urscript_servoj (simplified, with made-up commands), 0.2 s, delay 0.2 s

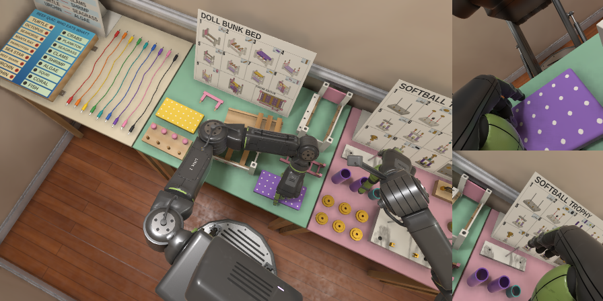R joints 113 38 -76 104 -99 98 -115, 477 -131 1090, 0 0 -100, 100 0 0, 96, tips 15 -12 123, 21 106 124, 4 106 125, -13 107 122, -28 104 102. L joints 73 17 -82 83 110 -98 -99, 377 26 779, 0 0 -100, 97 23 0, 68, tips 15 9 124, 15 -103 125, 7 -44 74, -10 -40 66, -21 -39 60. Torso joints 305. Base. Camera 108 64 1829, 24 19 -95, 59 -80 -1
right: servoj([1.9806, 0.6620, -1.3318, 1.8230, -1.7287, 1.7054, -2.0130])
right: rq_move(0)
right: set_thumb([0.015, -0.012, 0.123])
right: set_index([0.021, 0.106, 0.124])
right: set_middle([0.004, 0.106, 0.125])
right: set_ring([-0.013, 0.107, 0.122])
right: set_little([-0.028, 0.104, 0.102])
left: servoj([1.2760, 0.2955, -1.4282, 1.4444, 1.9176, -1.7103, -1.7307])
left: rq_move(75)
left: set_thumb([0.015, 0.009, 0.124])
left: set_index([0.015, -0.103, 0.125])
left: set_middle([0.007, -0.044, 0.074])
left: set_ring([-0.010, -0.040, 0.066])
left: set_little([-0.021, -0.039, 0.060])
set_torso([0.305])
set_base([0.000, 0.000, 0.0000])

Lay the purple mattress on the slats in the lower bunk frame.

left: servoj([1.2768, 0.2953, -1.4278, 1.4449, 1.9180, -1.7106, -1.7298])
left: rq_move(130)
left: set_thumb([0.015, 0.002, 0.126])
left: set_index([0.015, -0.093, 0.127])
left: set_ring([-0.010, -0.041, 0.065])
set_base([0.000, 0.000, 0.0001])
